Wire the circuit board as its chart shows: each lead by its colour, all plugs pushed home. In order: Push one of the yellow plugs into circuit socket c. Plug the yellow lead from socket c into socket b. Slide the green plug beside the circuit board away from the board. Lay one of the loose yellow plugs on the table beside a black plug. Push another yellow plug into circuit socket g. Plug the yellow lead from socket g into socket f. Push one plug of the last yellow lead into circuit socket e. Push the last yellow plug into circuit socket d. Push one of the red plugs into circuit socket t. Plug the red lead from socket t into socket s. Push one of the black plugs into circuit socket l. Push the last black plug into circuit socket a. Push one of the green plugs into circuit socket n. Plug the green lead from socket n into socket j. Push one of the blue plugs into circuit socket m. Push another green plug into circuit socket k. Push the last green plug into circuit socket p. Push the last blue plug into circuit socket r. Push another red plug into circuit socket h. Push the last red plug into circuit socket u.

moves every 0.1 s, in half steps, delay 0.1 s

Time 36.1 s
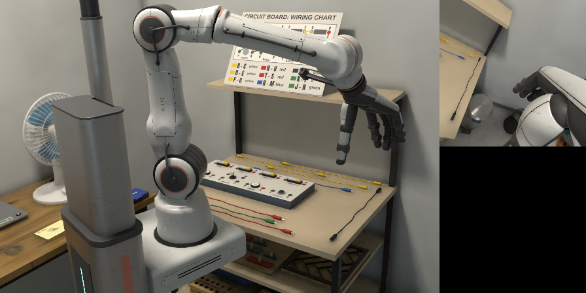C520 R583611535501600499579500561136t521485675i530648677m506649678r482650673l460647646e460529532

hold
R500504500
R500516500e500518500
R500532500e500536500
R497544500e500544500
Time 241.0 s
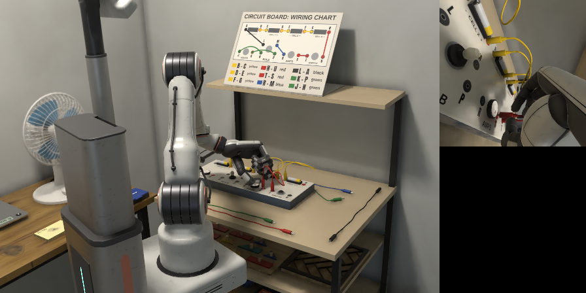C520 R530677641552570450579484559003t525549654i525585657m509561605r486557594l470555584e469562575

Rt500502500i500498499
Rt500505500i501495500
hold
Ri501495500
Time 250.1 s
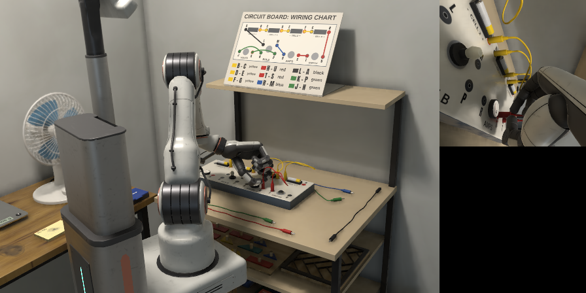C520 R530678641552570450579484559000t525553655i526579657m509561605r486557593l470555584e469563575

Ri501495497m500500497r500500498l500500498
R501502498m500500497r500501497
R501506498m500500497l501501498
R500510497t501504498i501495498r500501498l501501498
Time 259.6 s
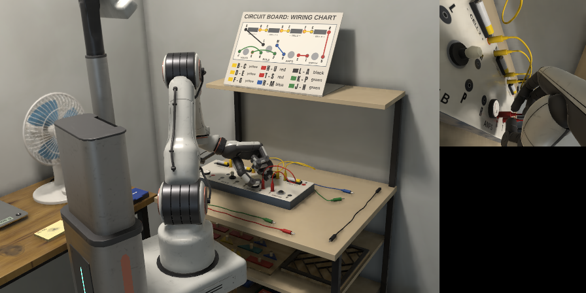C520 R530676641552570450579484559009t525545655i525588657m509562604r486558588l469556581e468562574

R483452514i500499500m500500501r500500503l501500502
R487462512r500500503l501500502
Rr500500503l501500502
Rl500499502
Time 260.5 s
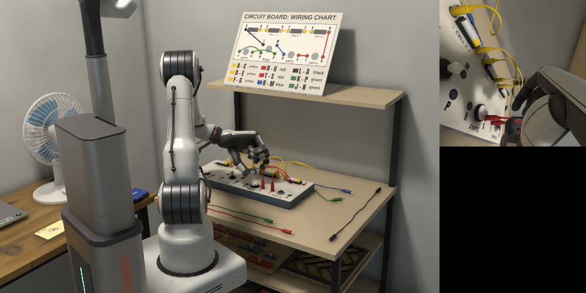C520 R527668644552570450579484559008t525545655i525588657m509562605r486557594l470556585e467561572

R484466515500496506500
R474442528502494510500
R466426534501492514500
R464412535501490520500
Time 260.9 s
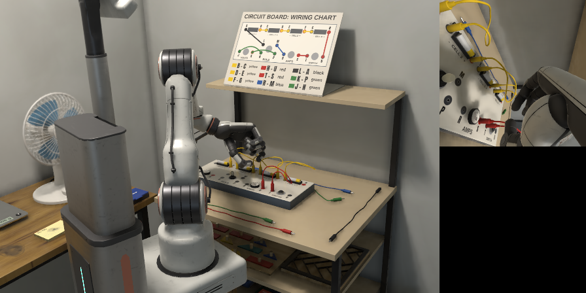C520 R520655650548574453577491564008t525545655i525588657m509562605r486557594l470556585e466558566

R470404532500486524500
R497414516495484530500
R528428498493480536500
R558446476492478540500
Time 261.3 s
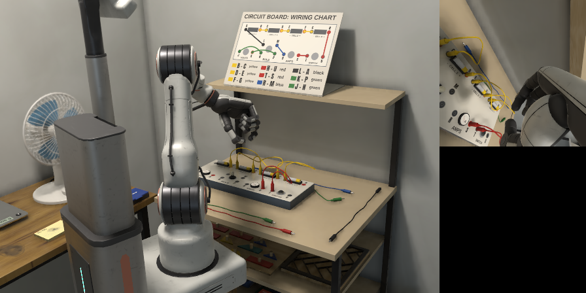C520 R519640653538581455569507572008t525545655i525588657m509562605r486557594l470556585e468555556

R576460457493474542500
R587474445493472542500
R589482439497472540500
R587490435500472537500
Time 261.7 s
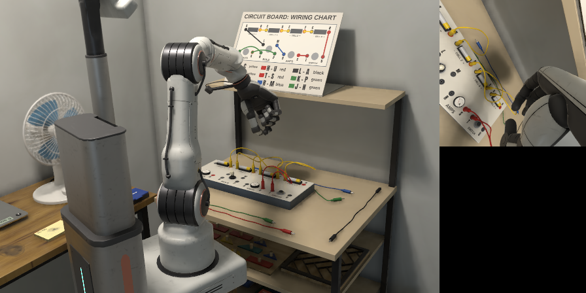C520 R536635643522587456547531583008t525545655i525588657m509562605r486557594l470556585e473553547

R584498430503472534500
R582510426503470534500
R582518423504468532500
R578530422507466532500
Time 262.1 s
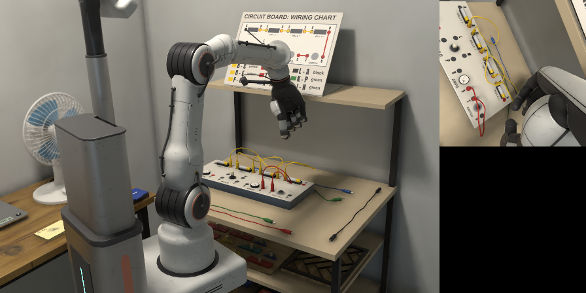C520 R553637628509592461517538591008t525545655i525588657m509562605r486557594l470556585e479553545

R572538422509464532500
R566550423509462532500
R557556425508462531500
R548566423505462531500
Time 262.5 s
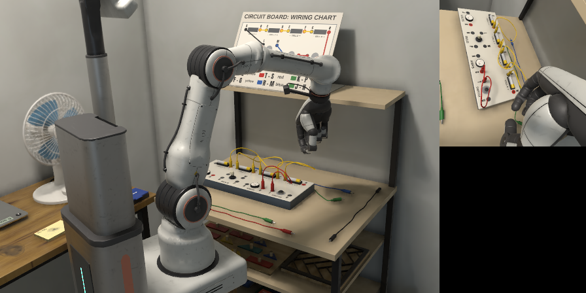C520 R567647612497595469482530594008t525545655i525588657m509562605r486557594l470556585e494557548

R542570420502462531500
R537572421504462530500
R532576420504462530500
R528578421502462528500
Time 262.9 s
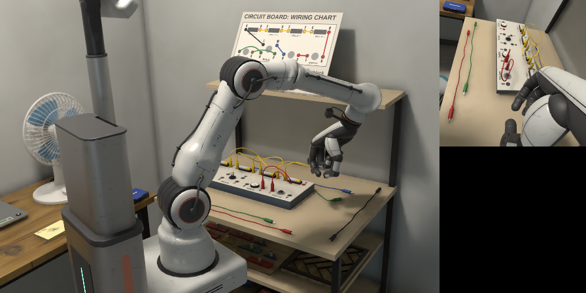C520 R575662595485594471450518585008t525545655i525588657m509562605r486557594l470556585e514567550

R525578424501462527500
R522574429500466524500
R516568435499470520500
R513556445498474517500
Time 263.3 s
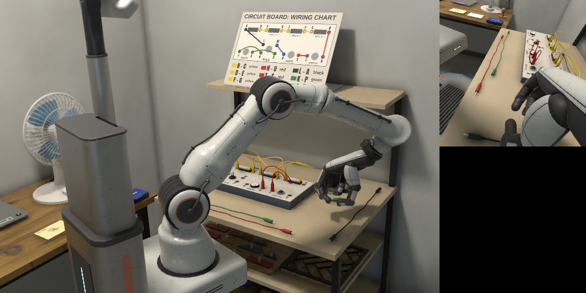C520 R580678579476592469429505570008t525545655i525588657m509562605r486557594l470556585e530581551

R510544458498478514500
R505530473496484507500
hold
R498502499497498500500
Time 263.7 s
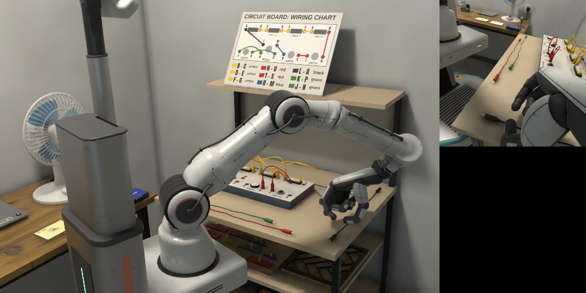C520 R581685573473590467421500562008t525545655i525588657m509562605r486557594l470556585e536588551

R498498499
hold
R491502489
R477510475
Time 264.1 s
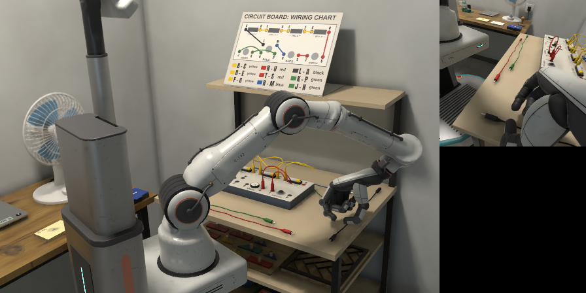C520 R581685572473590466421500562008t525545655i525588657m509562605r486557594l470556585e536588551

R472520465
R472528468500502500500
R480530477
R489528488
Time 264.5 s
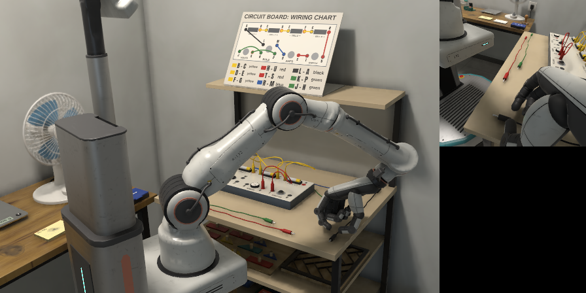C520 R575692566473590466422500562008t525545655i525588657m509562605r486557594l470556585e534585548

R497522495
R498514499
R500508500
hold
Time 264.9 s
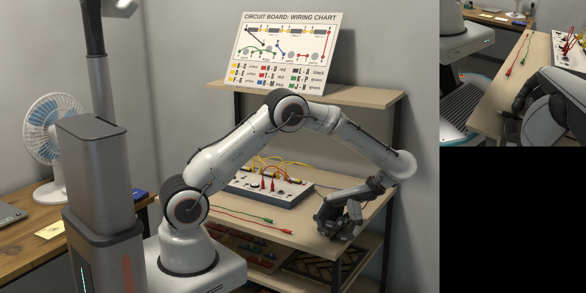C520 R575694565473590466422500562007t526546654i525587656m509562605r486557594l470556585e535586549

Rt499502500i500498500
Rt499504500i500496500
hold
Ri500496501
Rt498503501i500496501
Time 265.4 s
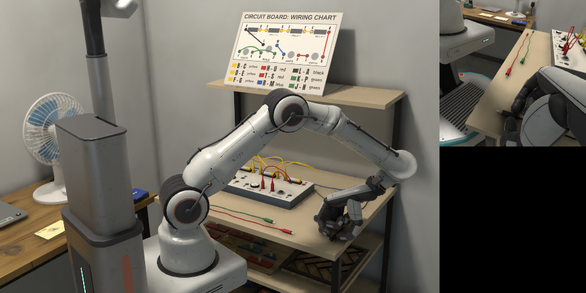C520 R575694565473590466422500562003t526549654i526584656m509562605r486557594l470556585e535586549

Ri500496501
Rt498503501i500496501
R496498499t499503500i501495500
R496492499t499499500i500499500
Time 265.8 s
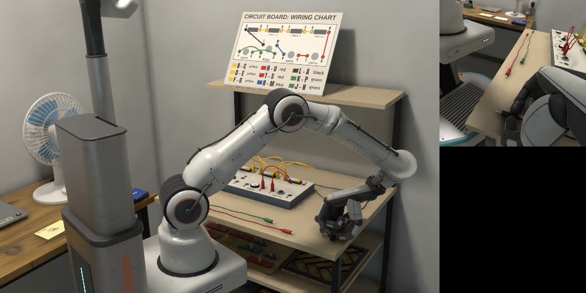C520 R575694565473590466422500562000t525551655i526579657m509562605r486557594l470556585e535586548

R497486500t500501498i501498498m500500499r500500499l500500499
R500480500t501504497i501496497m500499495r500500496l500500496
R498478499t500503499i500498499l501500496
R498476499t500503499i500498499m500500495r500500496l501501496
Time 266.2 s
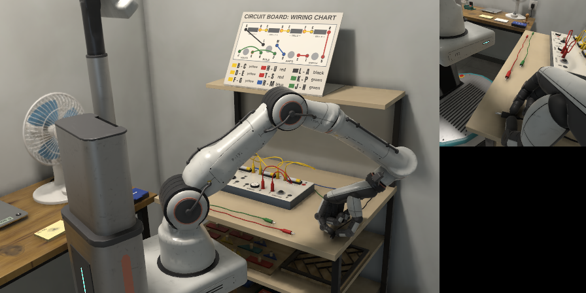C520 R575690565473590466422500562000t525551654i526578656m509561600r486557590l470556581e534584548

R498474499m500500495r500500496l501501496
R500476500i500497499r500500496
R497484500m500500496r500501496l500501497
hold
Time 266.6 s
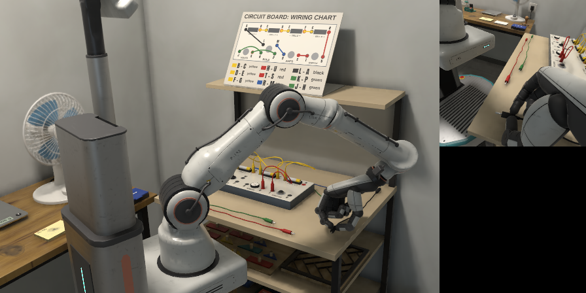C520 R575686565473590466422500562000t525551654i526578656m509561596r486557586l470557577e532582548

Rt501504499m500501497r499501497l500501498
hold
Rr499502498
hold
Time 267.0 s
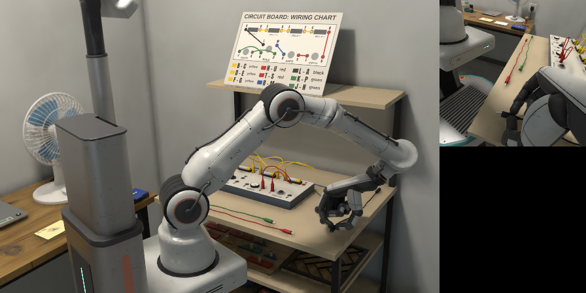C520 R575686565473590466422500562000t525552654i526578657m509562593r486558583l469558575e533583548

hold
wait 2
R490476494500504497500i501496498m500501499r500501499l500500499
R480450486497506495500
R474428481498510490500t501505498m500501498r500502498l500501498
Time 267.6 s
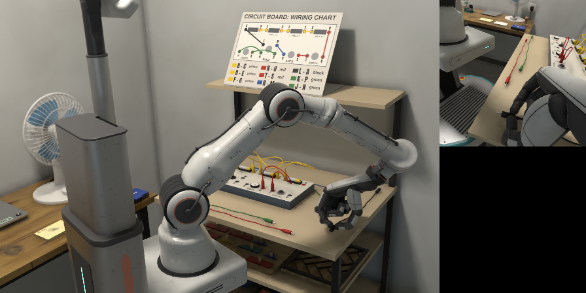C520 R574683564474590466423501564000t525552654i526578657m509563592r486559582l469558575e529578546

R467418480496512489500i501495498r500501498
R461404477496514486500t501506498i501494497m500500498r500501498
R457400476496516486500t501507497i501493496l501500499
R452400480495518485500t501508497i501493496
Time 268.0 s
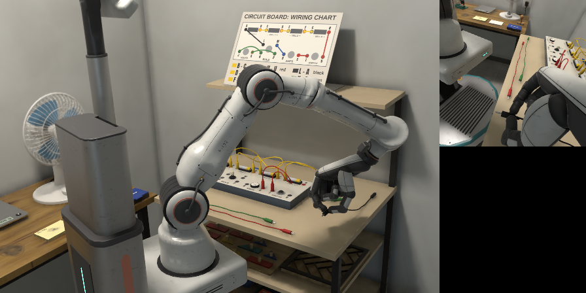C520 R566662559481592466431512571000t526552654i526578656m509564590r486561580l469559573e511563540

R446400486495518485500t501509496i501492496
R441402492493516484500
R436408501494518482500m500501499r500501499
R428414517493518481500
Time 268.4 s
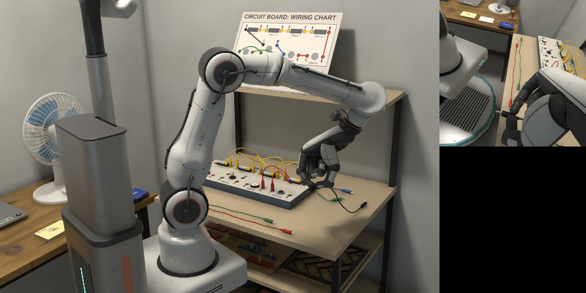C520 R555643557489593465442523578000t526552654i526578656m509564590r486561580l469559573e485553535

R423426531492516482500
R422444551493516484500
R423462568496514486500
R425476578496512489500
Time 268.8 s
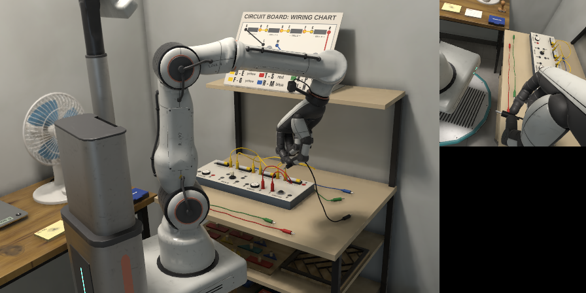C520 R539629566498592461456534583000t526552654i526578656m509564589r486561580l469559572e462551529

R425484584498510490500
R424492588501510490500
R426496586502510491500
R425500584502508491500
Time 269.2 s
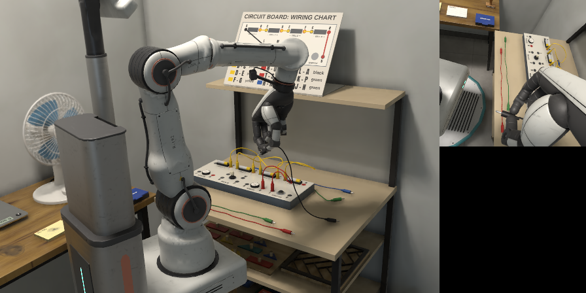C520 R524626584503591458466541585000t526552654i526578656m509564589r486561580l469559572e456552522

R424502582503508490500
R422504581506508490500
R422504578508508488500
R419504578508508488500
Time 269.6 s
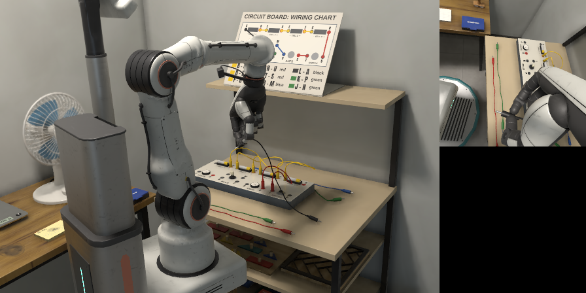C520 R508627602508590457474543586000t526552654i526578656m509564589r486561580l469559572e458552517

R418504577510506488500
R416504576512506489500
R416504576513506488500
R416504576513506488500
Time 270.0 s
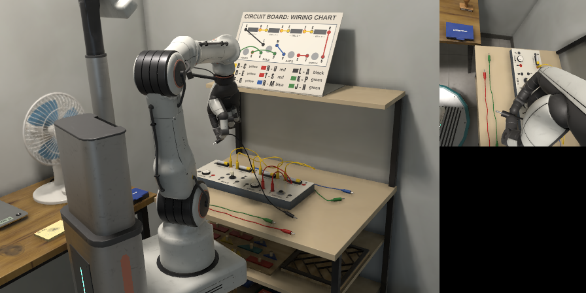C520 R488628621516591462484541590000t526552654i526578656m509564589r486561580l469559572e463552517

R416504576515506486500
R418508577517506486500
R422512578519506484500
R434522583520506480500
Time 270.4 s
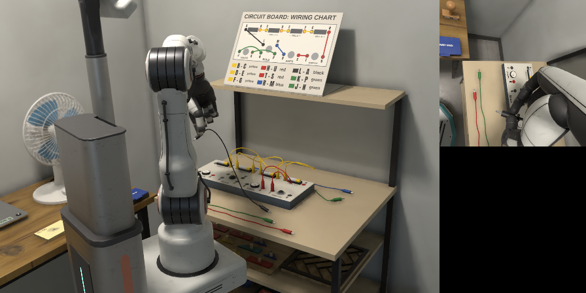C520 R471630639526592469493533594000t526552654i526578656m509564589r486561580l469559572e467551525

R453536586521508476500
R488554579521510473500
R520566572519508472500
R545574565516508472500
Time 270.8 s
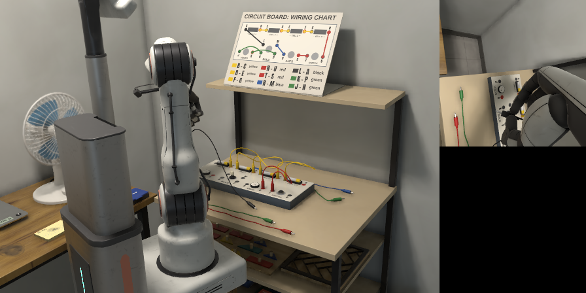C520 R467638655540589477505523597000t526552654i526578656m509564589r486561580l469559572e465551540

R558576561515508473500
R565574553514506475500
R570574547514504475500
R571572543512502476500
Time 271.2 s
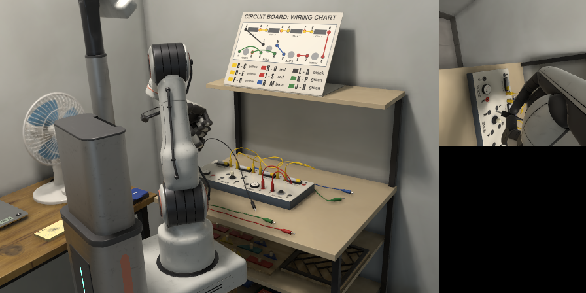C520 R480654668555582482514512598000t526552654i526578656m509564589r486561580l469559572e462554555

R570570539511502478500
R566566533510500479500
R559554527509500484500
R548544520509500487500
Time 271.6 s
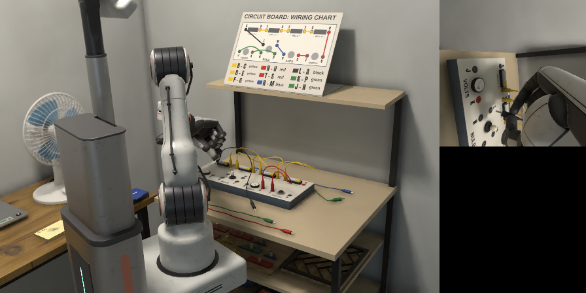C520 R495668676565574485518504598000t526552654i526578656m509564589r486561580l469559572e462559568

R537534516506498490500
R520520507504498493500
R509508502
Rt501508497i501493497
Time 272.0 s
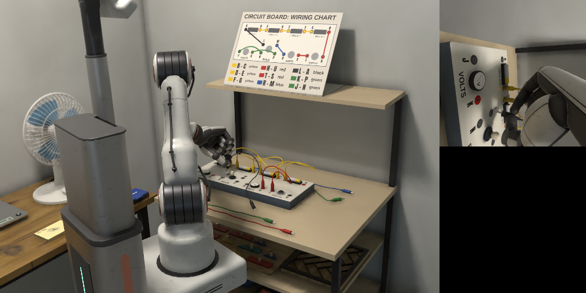C520 R501674679569571487518500598000t526552654i526578656m509564589r486561580l469559572e462561573

Rt501505498i501496499r499500499
Rt501504498i500497499r499500500
Rm500499501
R503498497i501496498
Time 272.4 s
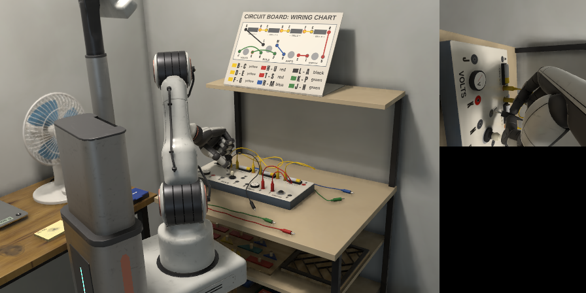C520 R501674679570570488518500598000t526552655i526578657m509564589r485561580l469559572e462561573

hold
R503498497
hold
R501498498
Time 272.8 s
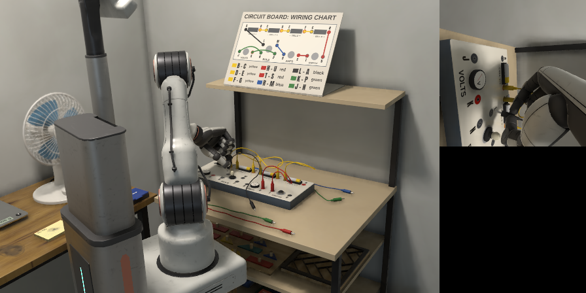C520 R502674679570570488518500598000t526552654i526578657m509563590r485561580l469559572e462561573

hold
R498502496
R498510490
R501512490
R505508497
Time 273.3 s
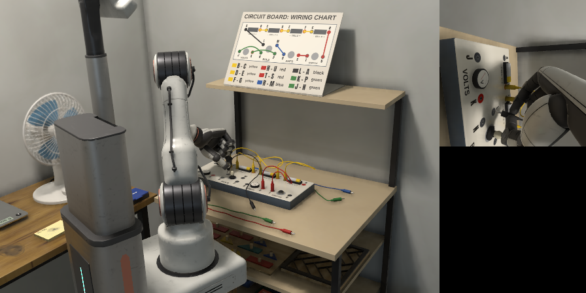C520 R502676678570570488518500598000t526552654i526578657m509563590r485561580l469559572e462561573

R511506502
R513506503
hold
R494498498
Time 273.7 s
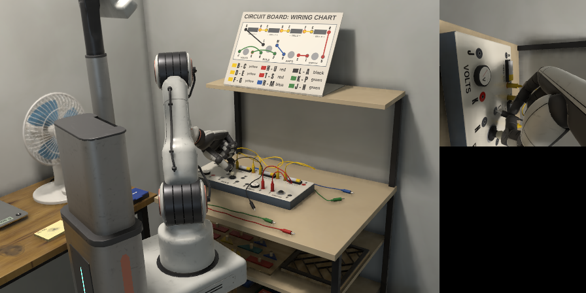C520 R504677679570570487518500598000t526552654i526578657m509563590r485561580l469559572e463562574

R485496495
R484496497
R486500498t501505498i501495497
R490500499t501504499i500496498
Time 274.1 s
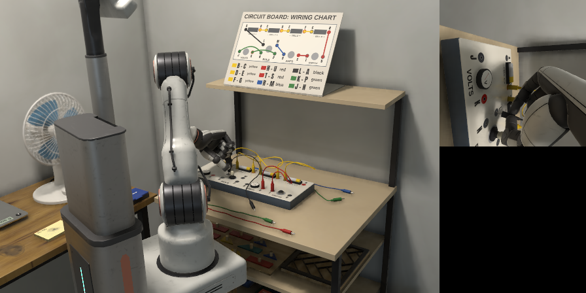C520 R501677678570570488518500598000t526552655i526578657m509563590r485561580l469559572e462562574

R493502499t501505498
R496504499t501504498
Rt501505498
Rt501506497i501495497
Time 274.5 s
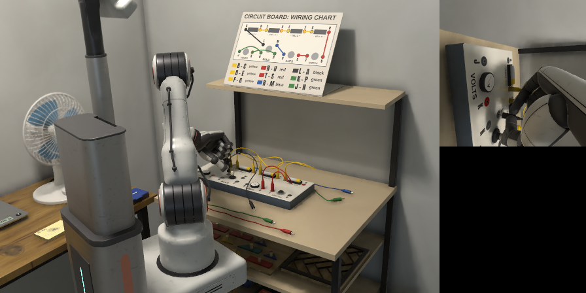C520 R499677679570570488518500598000t526552655i526578657m510563590r485561580l469559572e461562574

Rt501507497i501494497
Rt501508497i501493497m500501499
Rt501509496i501492496
Rt502509496
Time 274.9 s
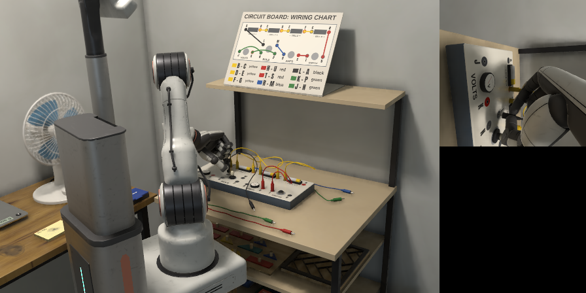C520 R499677679570570488518500598000t526552655i526578657m509564589r485561580l469559572e461562574

Ri502491495
R501502498t502515493i503486492m500499501
R500506497t503520489i504481488
R500506497t503521489
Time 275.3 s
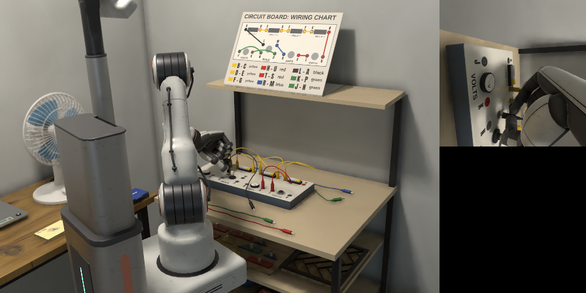C520 R499678679570571488518500598000t526552655i527578657m510564590r485561580l469559572e461563575

Rt503520489
Rt501510496i501490495
R501500498t500499500i500500501l500500501
R503494497507500498500i500501500l500500501
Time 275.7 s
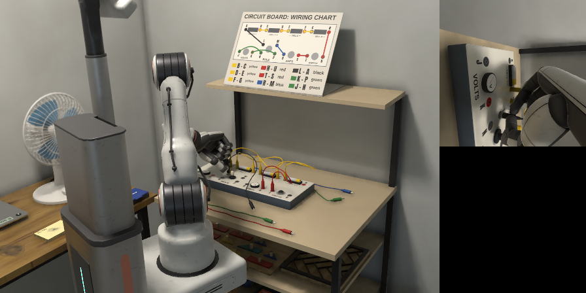C520 R499678679570570488518500598000t525552655i526578657m510563590r485561580l469559573e461563575

R507488492517500496500t500498500i500502500l501500500
R507488492521500497500t500497500i500503500l501500499
R504494495518500497500t500496500i500504500
R501498496513500498500
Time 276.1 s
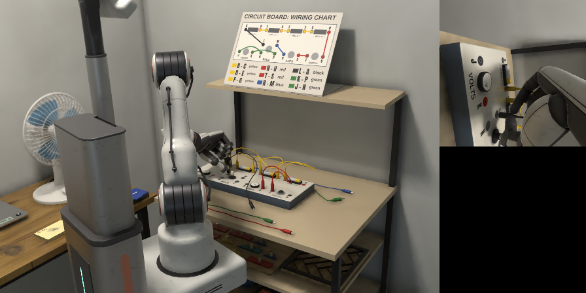C520 R500676678571570497518487598002t526549655i526581657m510563590r485561580l469559572e461561572

R500500497t500500499i500503500m500499502r500499502l500499502
Rt499502500m500499508r500500505
Ri499499500m499499513r501496509l501497507
Rt499506500i500494499m499499513r500497512l502497511
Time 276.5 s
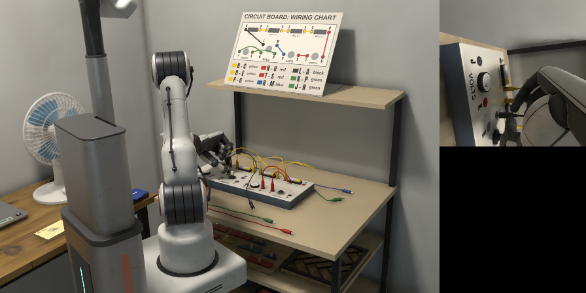C520 R500677678572570499517484597002t525549655i526584657m509562598r486559585l469557576e461561572

hold
Ri501494500
Rt500503497i501495497m500501500r501500500l500501500
Rt501511494i502488493m500500496r500500496l500501497
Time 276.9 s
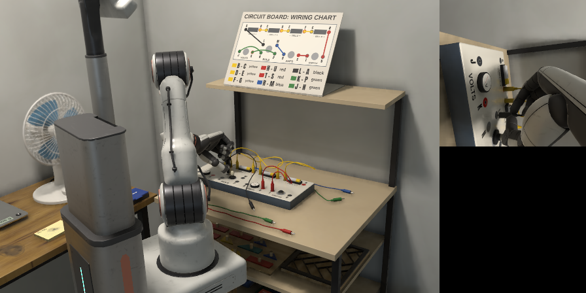C520 R500677678572570498517484597000t525552655i526580658m509561605r486557594l470555584e461561572

Rt502518490i503482488m500500495l501501496
R501502498t503519490m500500495r500500496l501501496
R501506498t503520489i501482489m500500495r500500496l501501496
R501514496t504521489i495483490m500500496r500501496
